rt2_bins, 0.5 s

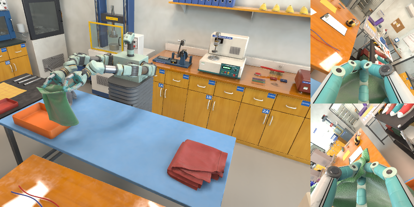R 856 -87 351, 97 7 -24, -22 -25 -94, 5, tips 0 -8 146, 7 7 146, -12 5 143. L 858 83 389, 97 -7 -24, 22 -26 94, 0, tips 0 3 146, 3 -7 147, -13 -3 141. Base. Camera 1624 992 940, -79 -36 -50, -44 90 5

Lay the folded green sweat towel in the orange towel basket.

0 128 128 128 128 128 128 192 128 128 128 128 128 128 128 128 128 128 128 128 128 128 128 179 128 128 128 128 128 128 128 128 128 128 128 128
